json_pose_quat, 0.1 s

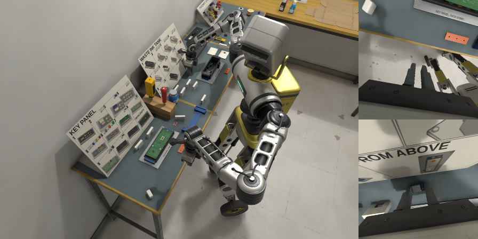R 219 -520 863, 0 0 -100, -52 -86 0, 31. L 360 200 972, -1 0 -100, -59 -81 0, 15. Base. Camera 519 721 1960, -12 -61 -78, -99 16 2
{"right": {"position": [0.219, -0.520, 0.863], "rotation": [0.001, 0.963, -0.269, 0.000], "gripper": 0.031}, "left": {"position": [0.360, 0.200, 0.972], "rotation": [0.000, 0.952, -0.308, -0.003], "gripper": 0.015}, "base": [0.000, 0.000, 0.000]}

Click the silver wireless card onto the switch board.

{"right": {"position": [0.219, -0.520, 0.880], "gripper": 0.000}}
